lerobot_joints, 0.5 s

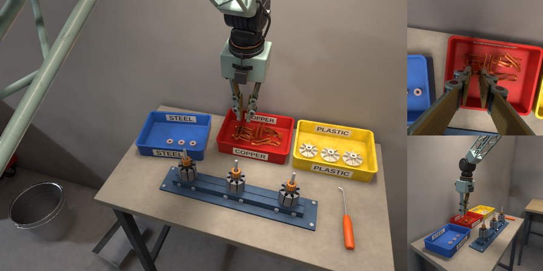R joints 25 56 75 2 44 -9, 921 -417 108, 10 -3 -99, -30 -95 -1, 17. Torso joints 210. Base. Camera 212 -343 701, 72 6 -69, 3 -100 -6
{"j1.pos": 25.4, "j2.pos": 55.7, "j3.pos": 74.9, "j4.pos": 1.6, "j5.pos": 43.6, "j6.pos": -9.1, "grip.pos": 9, "t1.pos": 209.7, "forward.pos": 0.0, "left.pos": 0.0, "turn_left.pos": 0.0}

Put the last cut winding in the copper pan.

{"j1.pos": 25.7, "j2.pos": 59.0, "j3.pos": 72.9, "j4.pos": 1.6, "j5.pos": 40.3, "j6.pos": -9.3, "grip.pos": 0, "t1.pos": 209.8, "forward.pos": 0.1, "left.pos": 0.2, "turn_left.pos": 0.0}
